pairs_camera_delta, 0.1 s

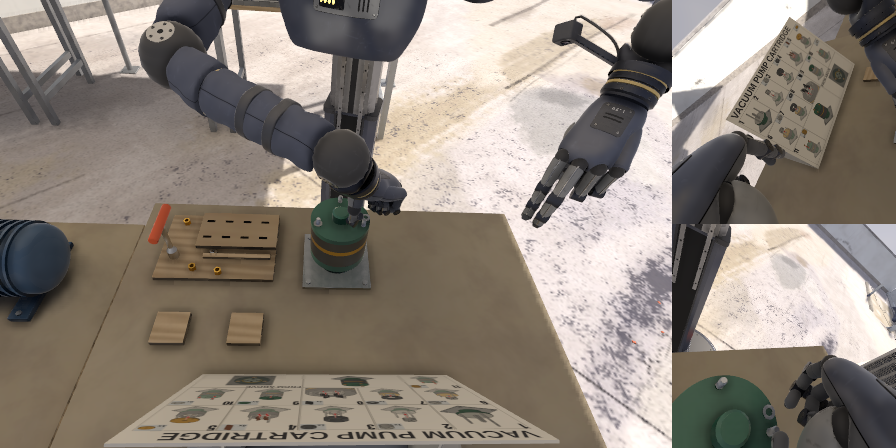R 56 -14 671, -7 66 74, 70 -50 51, 13, tips 17 27 106, 18 66 107, 6 43 71, -10 41 62, -22 40 57. L 301 -44 520, -6 66 75, 62 -56 55, 96, tips 15 12 123, 23 -105 125, 7 -106 126, -10 -40 66, -21 -39 60. Base. Camera 1490, 6 -66 -75

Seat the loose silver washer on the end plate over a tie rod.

R: position x=-1 y=-7 z=+5 rotation rx=+0.0 ry=+4.2 rz=+4.3 grip=+1 thumb thumb_x=+0 thumb_y=+0 thumb_z=+0 index index_x=+0 index_y=+0 index_z=+0 middle middle_x=+0 middle_y=+0 middle_z=+2 ring ring_x=+0 ring_y=+0 ring_z=+2 little little_x=+0 little_y=+0 little_z=+2 | L: position x=-1 y=+0 z=+0 rotation rx=+0.0 ry=+0.0 rz=+0.0 thumb thumb_x=+0 thumb_y=+0 thumb_z=+0 index index_x=+0 index_y=-1 index_z=+0 ring ring_x=+0 ring_y=+0 ring_z=+0 little little_x=+0 little_y=+0 little_z=-1
